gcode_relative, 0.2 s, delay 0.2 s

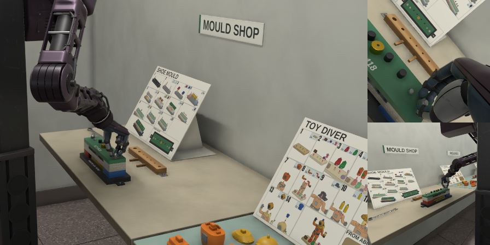R 197 -155 91, 1 0 -100, 100 -4 1, 11, tips 12 26 104, 20 48 105, 4 50 105, -8 36 47, -18 35 43. Base. Camera -674 -1326 594, 68 68 -27, 72 -70 4

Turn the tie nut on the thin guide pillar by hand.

G91 G1 X-0.4 Y0.3 Z-0.2 A0.0 B0.2 C24.7 S15.7
M100 (index) 0.0 1.4 0.0
M100 (middle) 1.0 0.6 -0.4
M100 (ring) 0.1 -1.4 4.6
M100 (little) -0.6 -1.3 4.2
